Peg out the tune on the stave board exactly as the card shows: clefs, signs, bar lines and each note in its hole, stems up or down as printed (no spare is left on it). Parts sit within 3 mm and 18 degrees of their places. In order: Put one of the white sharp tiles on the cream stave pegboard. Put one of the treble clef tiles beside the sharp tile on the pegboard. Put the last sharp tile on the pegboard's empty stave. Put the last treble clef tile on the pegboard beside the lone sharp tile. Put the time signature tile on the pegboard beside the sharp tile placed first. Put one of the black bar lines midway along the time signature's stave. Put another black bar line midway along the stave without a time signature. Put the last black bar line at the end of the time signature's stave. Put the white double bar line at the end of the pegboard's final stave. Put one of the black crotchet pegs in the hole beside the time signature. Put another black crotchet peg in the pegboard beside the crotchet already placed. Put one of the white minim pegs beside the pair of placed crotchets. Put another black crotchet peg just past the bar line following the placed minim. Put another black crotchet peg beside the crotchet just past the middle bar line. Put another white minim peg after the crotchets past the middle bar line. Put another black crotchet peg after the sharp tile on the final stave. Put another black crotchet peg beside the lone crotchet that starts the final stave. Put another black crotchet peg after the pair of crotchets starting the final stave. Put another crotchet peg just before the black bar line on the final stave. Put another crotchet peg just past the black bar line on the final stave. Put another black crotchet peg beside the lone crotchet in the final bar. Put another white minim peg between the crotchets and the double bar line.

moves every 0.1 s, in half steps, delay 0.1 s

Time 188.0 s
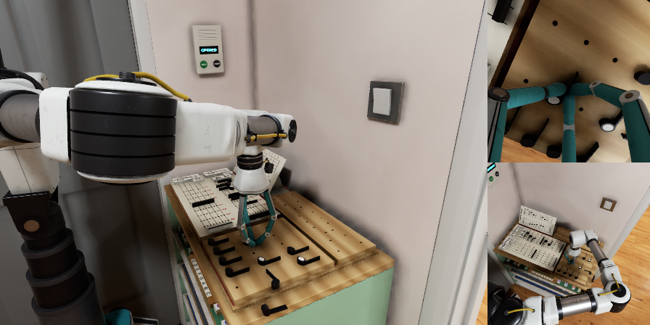C520 R504605402500600500541500409004t500489699i506504700m494504700e470512322

Rt500517494i482489491m519489491
Ri482488490
Ri483488491
R499494503i483489491
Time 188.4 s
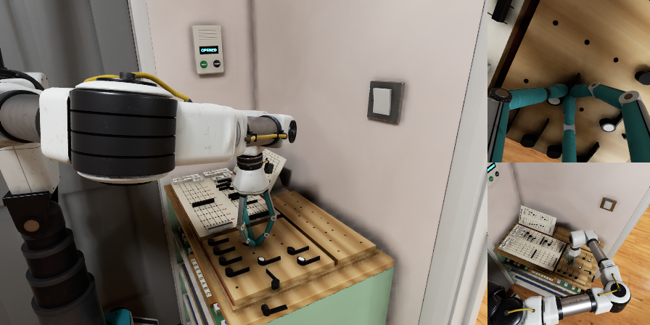C520 R504605402500600500541500409000t500492699i504504699m496503699e470512322

R501490502e500492500
R501478502
R500468500
R498460501
